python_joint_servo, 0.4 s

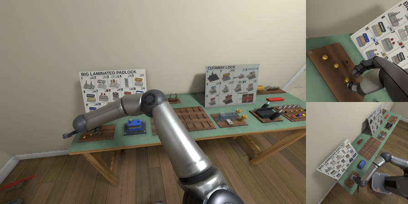R joints 113 10 57 84 -103 -64 96, 582 33 42, 0 1 -100, 96 -27 0, 18, tips 13 24 104, 20 54 105, 5 55 105, -8 34 55. Torso joints 710. Base. Head -32 40. Camera 123 -46 542, 65 -41 -64, -53 -85 0
arm.servo_j([1.965, 0.169, 0.998, 1.470, -1.806, -1.109, 1.672])
arm.gripper.move(0.018)
arm.move_thumb(0.013, 0.024, 0.104)
arm.move_index(0.020, 0.054, 0.105)
arm.move_middle(0.005, 0.055, 0.105)
arm.move_ring(-0.008, 0.034, 0.055)
torso.move(0.710)
base.move(0.000, 0.000, 0.000)
head.move(-0.559, 0.697)

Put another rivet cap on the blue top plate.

arm.servo_j([1.933, 0.155, 0.970, 1.465, -1.837, -1.081, 1.707])
arm.move_thumb(0.012, 0.024, 0.104)
head.move(-0.556, 0.697)
